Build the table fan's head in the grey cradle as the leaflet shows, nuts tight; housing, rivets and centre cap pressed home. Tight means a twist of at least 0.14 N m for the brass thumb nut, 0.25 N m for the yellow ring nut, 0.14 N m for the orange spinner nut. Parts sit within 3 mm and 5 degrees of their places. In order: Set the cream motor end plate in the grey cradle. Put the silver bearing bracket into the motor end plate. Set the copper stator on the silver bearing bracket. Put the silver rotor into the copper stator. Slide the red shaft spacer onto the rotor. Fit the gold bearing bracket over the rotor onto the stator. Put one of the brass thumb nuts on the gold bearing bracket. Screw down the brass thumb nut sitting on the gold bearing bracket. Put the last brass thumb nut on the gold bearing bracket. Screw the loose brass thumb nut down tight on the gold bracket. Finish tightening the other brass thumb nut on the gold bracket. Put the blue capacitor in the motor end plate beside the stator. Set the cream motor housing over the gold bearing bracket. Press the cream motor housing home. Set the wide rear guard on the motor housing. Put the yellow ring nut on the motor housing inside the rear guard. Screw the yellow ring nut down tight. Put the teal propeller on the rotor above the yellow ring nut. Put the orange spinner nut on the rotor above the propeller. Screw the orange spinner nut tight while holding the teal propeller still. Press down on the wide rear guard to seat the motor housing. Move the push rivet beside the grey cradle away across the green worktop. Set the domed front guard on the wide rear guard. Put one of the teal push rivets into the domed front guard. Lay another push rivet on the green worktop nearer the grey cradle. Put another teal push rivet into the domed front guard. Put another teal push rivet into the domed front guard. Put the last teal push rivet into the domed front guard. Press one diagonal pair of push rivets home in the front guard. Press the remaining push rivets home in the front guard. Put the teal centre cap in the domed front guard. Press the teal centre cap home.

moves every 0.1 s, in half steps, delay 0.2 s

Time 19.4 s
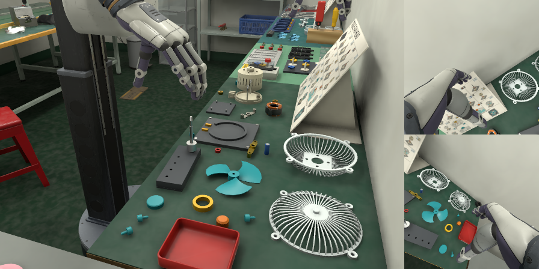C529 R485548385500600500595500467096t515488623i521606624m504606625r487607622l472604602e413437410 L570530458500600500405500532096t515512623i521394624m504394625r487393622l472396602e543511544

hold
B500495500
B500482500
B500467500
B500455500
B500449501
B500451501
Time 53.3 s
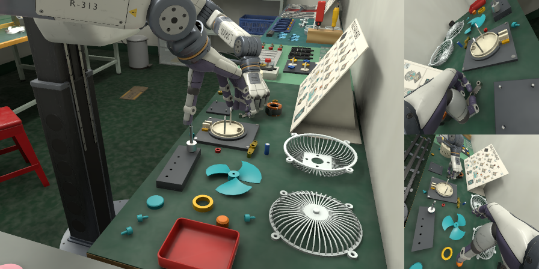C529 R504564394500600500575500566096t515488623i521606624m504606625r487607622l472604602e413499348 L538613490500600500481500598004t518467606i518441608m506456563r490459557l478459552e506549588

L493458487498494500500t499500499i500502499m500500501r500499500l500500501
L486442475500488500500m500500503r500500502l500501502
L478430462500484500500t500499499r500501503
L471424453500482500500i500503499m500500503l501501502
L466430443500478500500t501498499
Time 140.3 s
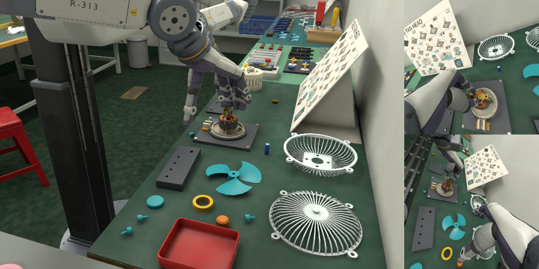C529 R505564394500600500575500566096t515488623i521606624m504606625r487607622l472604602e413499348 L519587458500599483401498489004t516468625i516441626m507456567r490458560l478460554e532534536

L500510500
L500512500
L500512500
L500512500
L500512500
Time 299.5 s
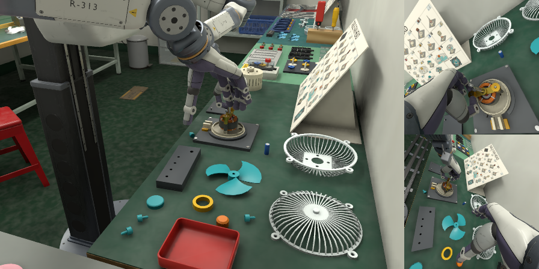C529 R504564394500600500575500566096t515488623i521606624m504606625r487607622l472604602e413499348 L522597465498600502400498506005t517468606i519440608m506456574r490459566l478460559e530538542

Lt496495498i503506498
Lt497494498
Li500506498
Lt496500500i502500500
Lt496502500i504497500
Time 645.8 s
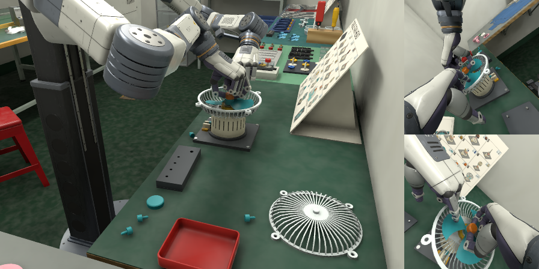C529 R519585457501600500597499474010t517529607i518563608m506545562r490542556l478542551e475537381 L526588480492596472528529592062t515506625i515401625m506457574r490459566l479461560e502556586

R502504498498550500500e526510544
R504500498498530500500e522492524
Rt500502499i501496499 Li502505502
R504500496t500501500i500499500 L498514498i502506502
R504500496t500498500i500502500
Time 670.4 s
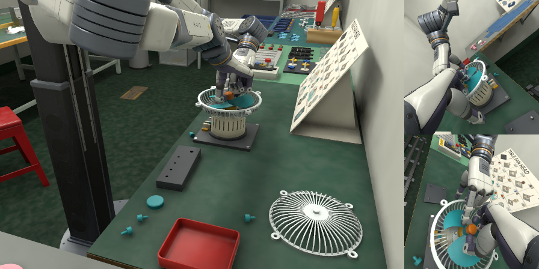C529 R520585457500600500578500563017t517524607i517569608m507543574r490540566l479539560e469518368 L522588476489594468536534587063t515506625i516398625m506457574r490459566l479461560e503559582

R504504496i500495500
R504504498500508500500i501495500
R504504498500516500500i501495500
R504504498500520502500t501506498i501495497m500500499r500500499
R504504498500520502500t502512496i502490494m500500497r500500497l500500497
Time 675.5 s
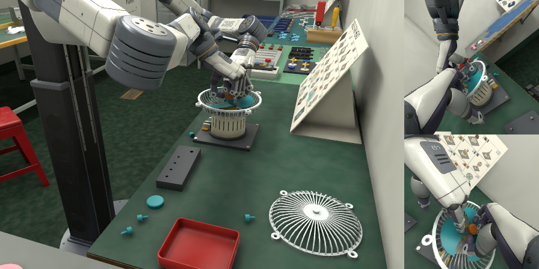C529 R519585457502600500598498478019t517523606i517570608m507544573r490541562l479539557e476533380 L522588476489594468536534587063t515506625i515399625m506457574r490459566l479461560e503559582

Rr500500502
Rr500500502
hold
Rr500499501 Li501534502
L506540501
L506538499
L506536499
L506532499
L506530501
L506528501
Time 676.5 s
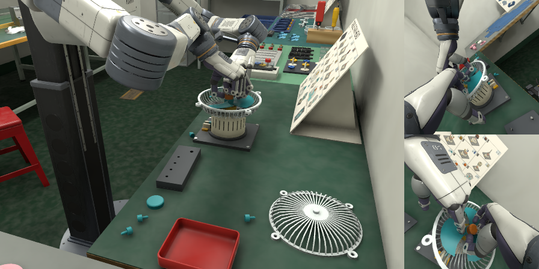C529 R519585457502600500598498478018t517524606i517570608m507544574r490540566l478539560e476533380 L522588476489594469536533587063t515506625i515399625m506457574r490459566l479461560e503559582

L506526501
L504524502
L504522502i501531501
L506520501
L506520503i501528501
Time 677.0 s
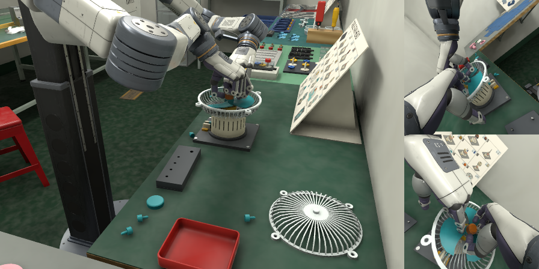C529 R519585457502600500598498478018t517524606i517570608m507544574r490540566l478539560e476533380 L522587475489595470536532588061t515506625i515402626m506457574r490459566l479461560e504558582

L502518504512500497500i501524501
L502516504i501520500
L502514502i502515500
L500512502i502511500
L500508502i502507500
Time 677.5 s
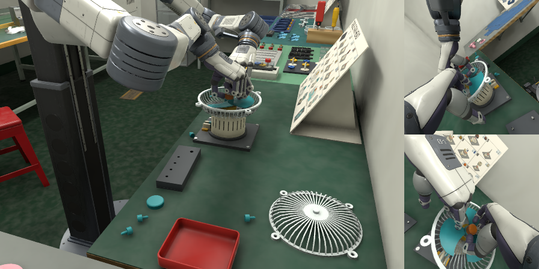C529 R520585457502600500598498478018t517524606i517570608m507544574r490540566l478539560e476533380 L522586475490595472535530589056t515506625i514413627m506457574r490459566l479461560e504558582

L500504502i502503501
L500500500i501500501
L500500500i501496500
L500500498i500493499
Li500490499
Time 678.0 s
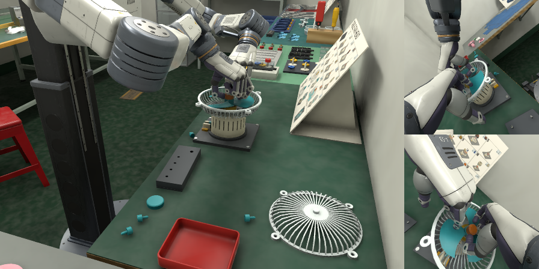C529 R520586457502600500598499478018t517524606i517570608m507544574r490540566l478539560e476533380 L522585476490596475536527589054t515506625i516417628m506457574r490459566l479461560e505557581

L500500500i500489498
Li500491498
hold
Rt500502500i500498500 L500500500i499495498
Rt501505500i501495500
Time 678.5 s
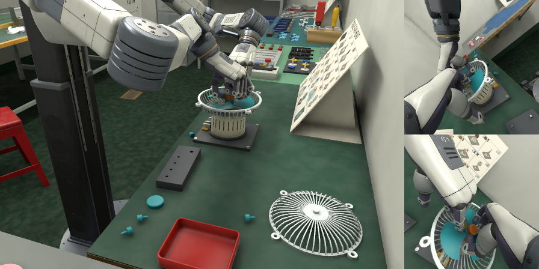C529 R520586457502600500598499478018t517524606i517570608m507544574r490540566l478539560e476533380 L522585476491597476536526590060t515506625i516406627m506457574r490459566l479461560e506557581

hold
R500500500t500499500i501495500
Ri500495500
Ri500495500
Ri500495500
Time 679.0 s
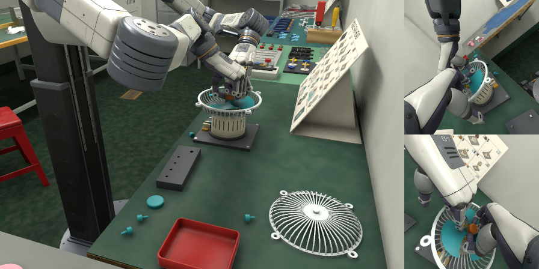C529 R520586457502600500598499478013t517526607i518564608m507544574r490540566l478539560e476533380 L522585476491597476536526590060t515506625i515405627m506457574r490459566l479461560e506557581

Ri501495500
Ri501495500
Rt500502499i500499499
Rt500505499i500498498m500500498r500501498l501500498
Rt500506498i500497497m500500497r500500497
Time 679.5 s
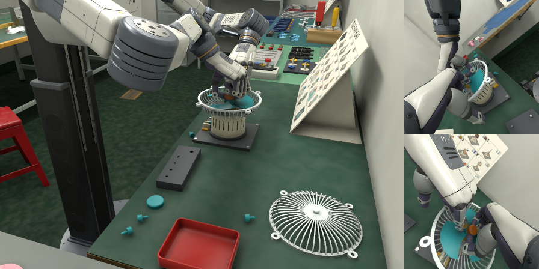C529 R520585457502600500598499478012t517524607i519558608m507544574r490540566l478539560e476533380 L522585476491597476536526590060t515506625i515405627m506457574r490459566l479461560e506557581

Ri501495498l501501497
Ri501494497m500500497r500500497
Rm500500497r500500497l501500498
R502502502500494502500m500500497l500500498
R504502502500484504500m500500497r500500497l500500498
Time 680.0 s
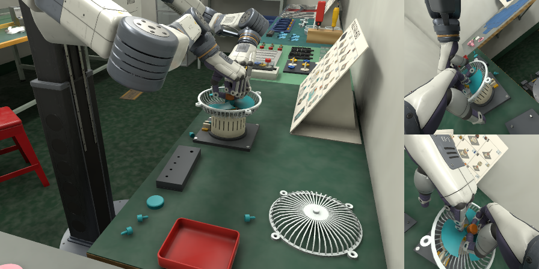C529 R520585457501600500598499478010t517527607i518560608m507544570r490540562l479540556e476533380 L522585476491597476536526590060t515506625i515405627m506457574r490459566l479461560e506557581

R504502502500478502500
R504502502500476500500m500500497r500501497l500501498
R502502502500476500500
R504502502500476500500m500500497r500501498l500501498
R504502502500476500500
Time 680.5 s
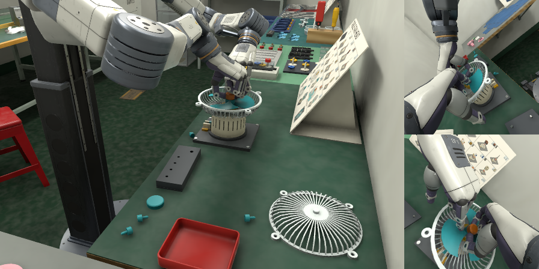C529 R520586457500600500600500493010t517527607i518560608m507544566r490541559l478541553e475532378 L522585476491597476536526590060t515506625i515405627m506457574r490459566l479461560e506557581

R504502502502476500500
R504502500502476500500m500501499r500501499l500501499
R504502500500476500500e493482487
R504502502500476500500
R504502502502476500500r500501499
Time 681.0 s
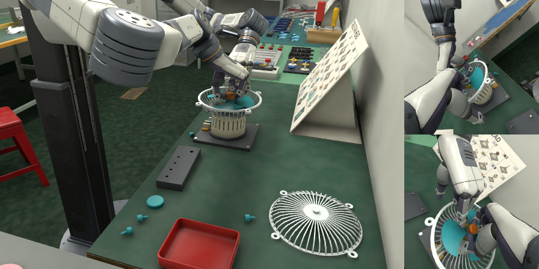C529 R520586457499600501599500514010t517527607i518560608m507545563r490542557l478542552e472529374 L522585476491597476536526590060t515506625i515405627m506457574r490459566l479461560e506557581

R502502502502476500500
R502502500500476500500
R504502502500476500500
R504502502502476500500
R504502502502476500500
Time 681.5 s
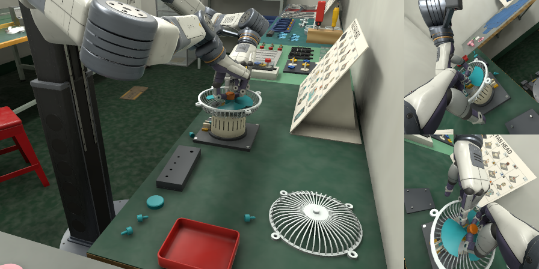C529 R520585457499600501594501534011t518527607i518560608m507545563r490543556l478542551e470525371 L522585476491597476536526590060t515506625i515405627m506457574r490459566l479461560e506557581

R504502500500476500500
R504502500500476500500
R504502502502476500500e499478494
R504502502502476500500
R504502502500476500500
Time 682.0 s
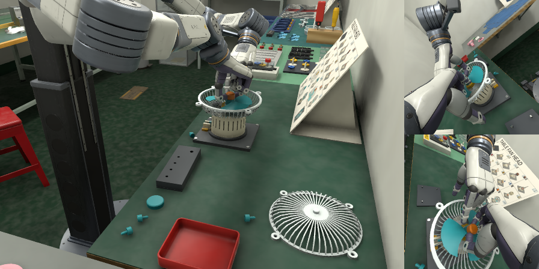C529 R520585457499600501585500553011t518527607i518560608m507545563r490543556l478542551e468522368 L522585476491597476536526590060t515506625i515405627m506457574r490459566l479461560e506557581

R502502502500476500500
R502502502502476500500
R504502502502476500500
R504502502500476500500
R502502504500476500500 Lr500500501
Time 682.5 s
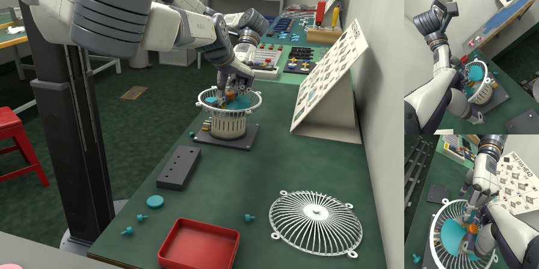C529 R520585457498600502572500569011t518527607i518560608m507545563r490543556l478542551e469517368 L522585476491597476536526590060t515506625i515405627m506457574r490460565l479461560e506557581

R502502504502476500500
R502502504502474498500 Li500495499
R502502504500474498500 Li500495498r500499502
R502502504500474500500 Li500495498
R502502504500474500500t497503498
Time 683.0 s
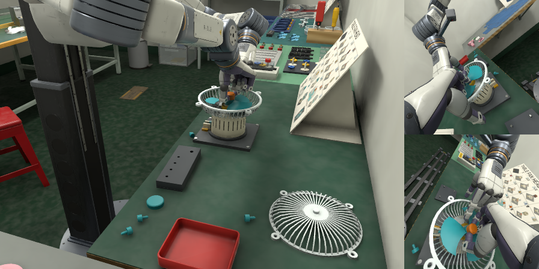C529 R520585457499600502557499582010t519527607i518560608m507545563r490543556l478542551e469513368 L522585476491596475536526590061t515506625i515403626m506457574r490461565l479461560e505557582

R502502504500474500500 Li500494498m500499501r499498503
R501502506500474500500
R501502506500480500500e509500507 Li500494497m501499501
hold
Li500498499r500498502
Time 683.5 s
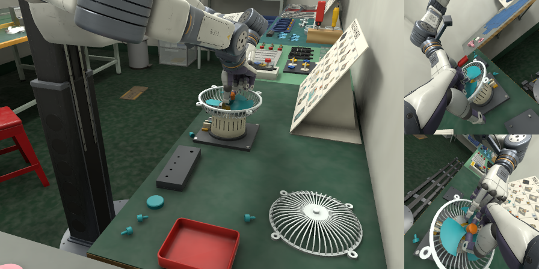C529 R521585457498600502540499592010t519527607i518559608m507545563r490543556l478542551e471512369 L522585476491596475536527589063t515506625i515400625m505456574r490461566l479461560e505557582

hold
Lr500497503
hold
R499502506500494498500
Li500497498m501500500
Li500497498
Li500496498
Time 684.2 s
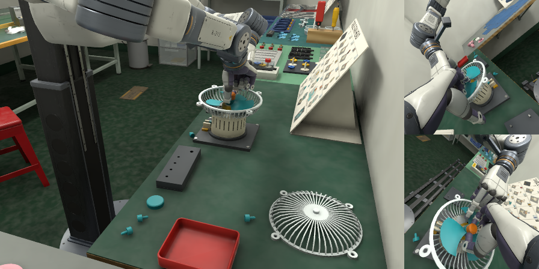C529 R521585457498600502539499592010t519527607i518559608m507545563r490543556l478542551e471512369 L522585476491596474536527589062t515506625i515400626m506456575r490460566l479461560e505557582

L505502493i500495497
Li500493497
L505498493i500492496r499498502
L505496493i500497498
L505492491i500501500m502500500
L505490491i500503501
R497504508 L503488494r499499502
L505488493
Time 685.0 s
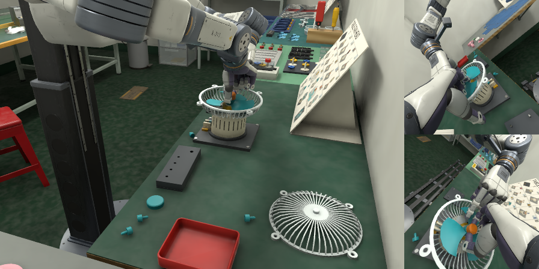C529 R521585457498600503538498592010t519527607i518559608m507545563r490543556l478542551e471512369 L522584476491596475536526589062t515506625i515400625m506457574r490459566l479461560e505556582

L506488495502496502500
L506492499502492502500m500498502
L505498506502486500500m500497503r500501500
L503506512502482500500m499497504r501501499
L504510516502478502500m499498503
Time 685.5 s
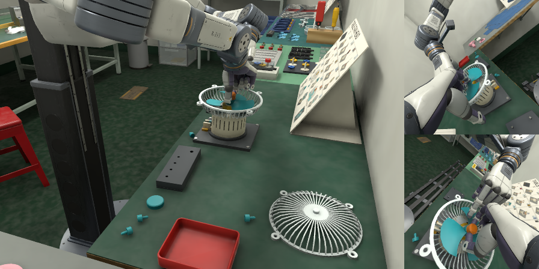C529 R521585457498600503538498592010t519527607i518559608m507545563r490543556l478542551e471512369 L522582477491596475534526590061t515506625i515401626m508458572r489458568l479461560e506555583

L502512518500478502500m499498503r501501499
L502510516500482502500m499499501r500501499
L501506510500490500500m499500499
Lm499501498r500500499
hold
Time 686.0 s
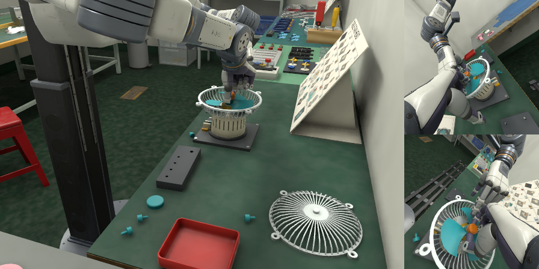C529 R520585458498600502537499593011t518527607i518560608m507545563r490543556l478542551e471512369 L522583480495596474518526595063t515506625i515401626m507455576r490460567l479461560e501554589

hold
L502500500500502500500
L506502499500510500500
L510504497500516500500
L512504497500520502500
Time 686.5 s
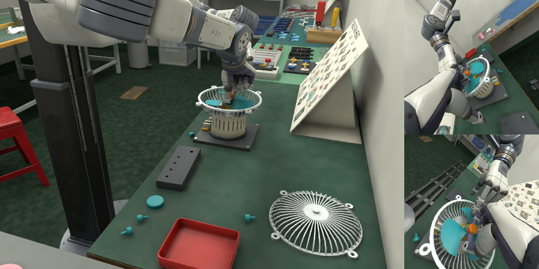C529 R520585458498600502537499593010t518527607i518560608m507545563r490543556l478542551e471512369 L523584481495597474518526595062t515506625i515401626m506456574r490460566l479461560e500554590

L512504497500522502500
L510504499500520500500
L506506499500512500500
L500506500502498500500
L496508502502488500500
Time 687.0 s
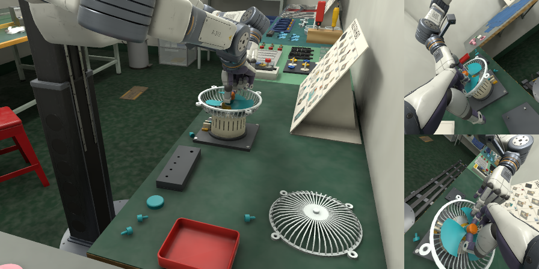C529 R520585458498600502537499593010t518527607i518560608m507545563r490543556l478542551e471512369 L525585480491597476534526590062t515506625i515401626m506456574r490460566l479461560e504555585

L492508505500482500500
L492506503500482500500
L492508503500482500500i500498499
L492508503500482500500
R502500500 L502500500500500500500i500500499
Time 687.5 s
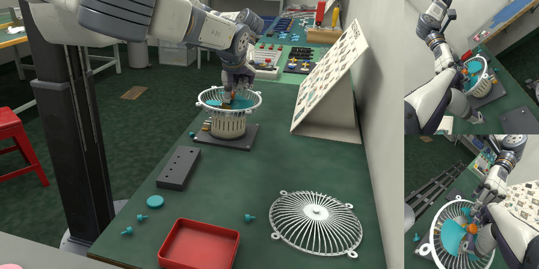C529 R520585458498600502537499593010t518527607i518560608m507545563r490543556l478542551e471512369 L523586481493597475523526594062t515506625i515401626m506456574r490460566l479461560e502555588

Li500499499
Li500499499
Li500496498
Li500496497
Li500494497
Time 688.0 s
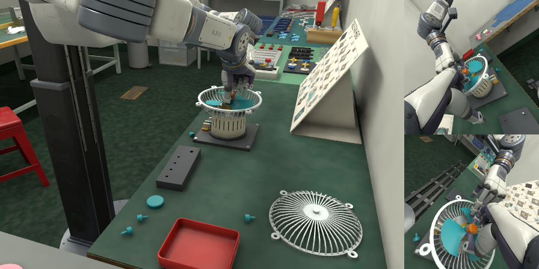C529 R520585458498600502537499593010t518527607i518560608m507545563r490543556l478542551e471512369 L523586481494597475522526594061t515506625i515403626m506456574r490460566l479461560e501555588

Li500494496
L500504500i500497499
L500508500i500502501
L500512500i500504503
L502512500
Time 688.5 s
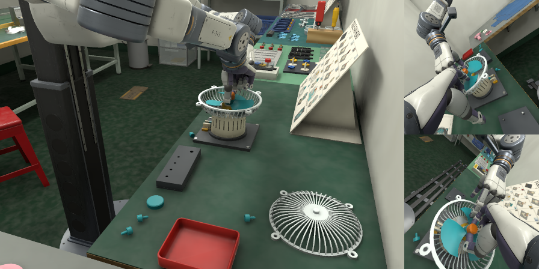C529 R520585458498600502537499593010t518527607i518560608m507545563r490543556l478542551e471512369 L523587481494597475522526594065t515506625i515396623m506456574r490460566l479461560e501555588

L502512500i500506502
hold
Li500507502
Li501507502
Li501508502
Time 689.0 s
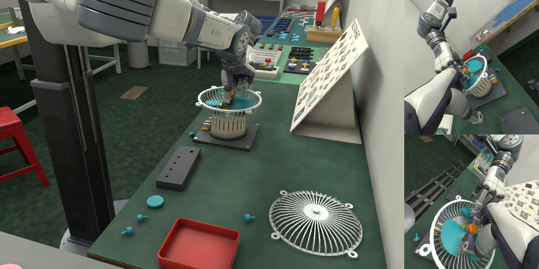C529 R520585458498600502537499593010t518527607i518560608m507545563r490543556l478542551e471512369 L523587481494596473522527594064t515506625i515397625m506456574r490460566l479461560e500555589

Rt497504497 L500512500i501508502
R504502500498500500500i501493497 L500514500i500509502
R504502500496506500500
R504504500496530500500e498500498 Li501510502
R504504498498552500500 Li501510502
R504504498500568500500 Li501511502
R504504498500576500500
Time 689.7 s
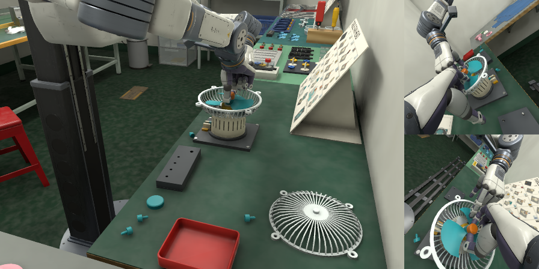C529 R520585458498600500544501590010t516527607i518560608m507545563r490543556l478542551e472511369 L523587481494596473522528594064t515506625i514398625m506456574r490460566l479461560e500555589

R504502498500582500500t502503498
R506502497500586500500 Li503511503
R504502498500590498500e519556532
R500502502498590498500
R499502506498582498500t505504497i501496498e539542550 L498514502i503510502
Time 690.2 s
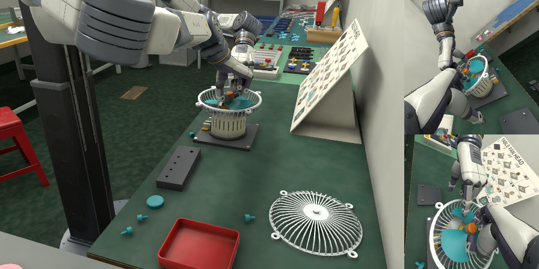C529 R520585457498600500589502545009t512528607i518559608m507545563r490543556l478542551e470521369 L524587481494596472521528594063t515506625i513400625m506456574r490460566l479461560e500555589

R500500504500468502500
R502502504502436502500t508505498i501496500
Li502508502
Li502509502
hold
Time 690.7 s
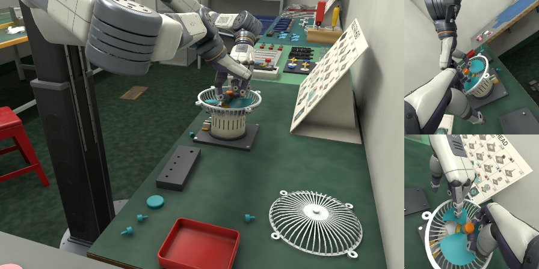C529 R521585456498600499596502527006t513530606i519557607m507545563r490543556l478542551e471524371 L524587481494596472521529593062t515506625i515401625m506456574r490460566l479461560e500556589

hold
R501502506500500500500 Li501508502
R501500506t504502499 L498514500
R501498506t502501499i500498499 Li501507502
Rt500499500i500501500 Li501507501
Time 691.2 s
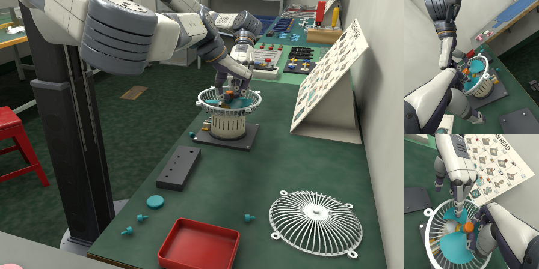C529 R521585456498600500596502529005t514531607i519557608m507545563r490543556l478542551e470524370 L524587481494596472521528593062t515506625i516402626m506456574r490460566l479461560e500555589

Rt500497500i500503499
Rt500495500i500505499 Li501506501
Rt501490500i498512499m500499504r500498502l500499501 Li501507501
Rt503490500i498510500m500498507r500498506l501498505
Rt503495499m500498508r500500505l500498503
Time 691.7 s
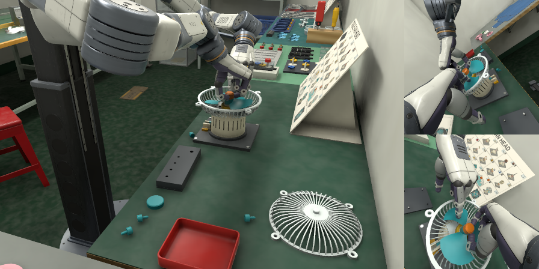C529 R521585456498600500596502529009t513528608i519560607m507545563r490543556l478542551e470524371 L524587481494596473521528594063t515506625i515400625m506456574r490460566l479461560e500556589

Rt503502499m499500506r500499504l501498505 Li501509502
Rt502505499m499500504r500500502l500500503
Rm500501503r500500502
Rm500500502r500500502l500500502 L500514502i501509502
Rr500500502l501499502 Li501510502
